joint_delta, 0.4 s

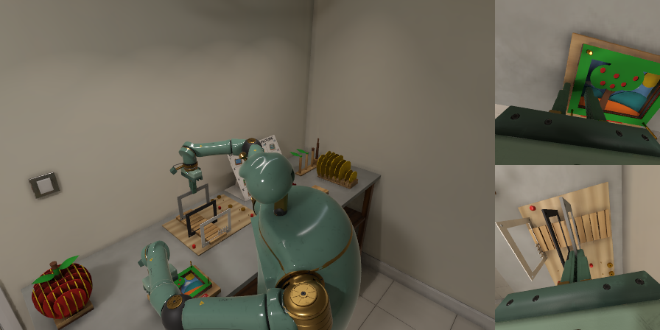R joints 23 103 -18 90 -109 104 -74, 378 -595 211, 0 0 -100, 60 -80 0, 2. L joints 87 -10 -93 64 110 -101 52, 481 -109 54, 1 0 -100, -80 -59 -1, 28. Torso joints 285. Base. Camera 258 685 952, -10 -89 -44, -99 13 -2

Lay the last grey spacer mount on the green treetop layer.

R400589641442556614417498 L511501506504516488507500 T501
